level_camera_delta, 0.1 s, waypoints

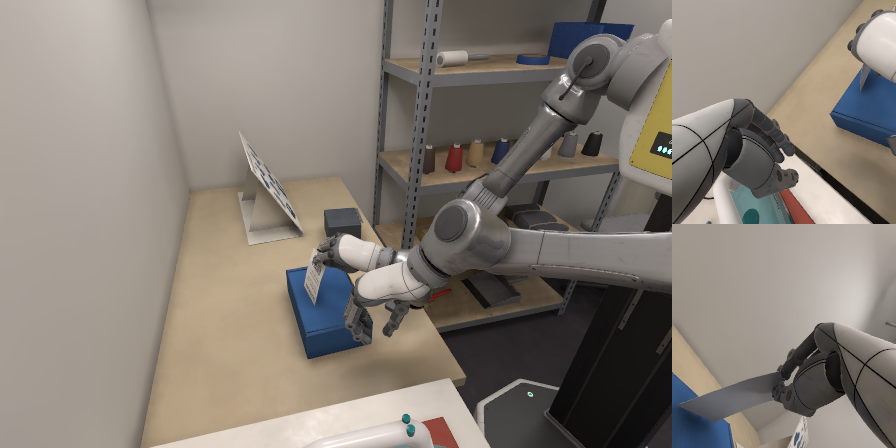R -40 515 702, -65 50 57, -69 -71 -16, 0, tips 18 45 132, 23 55 134, 7 49 68, -11 46 60. L 67 466 443, 0 100 0, 99 0 -15, 17, tips 16 -34 134, 25 -67 135, 7 -67 135, -11 -67 131. Base. Camera 700, 0 51 86, 100 0 0

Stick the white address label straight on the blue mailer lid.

R496493502496506498501t502505498i496494497m500500500r500500500 L500500500500500500501t500500500i500499500m500499500r500500500 B500500500
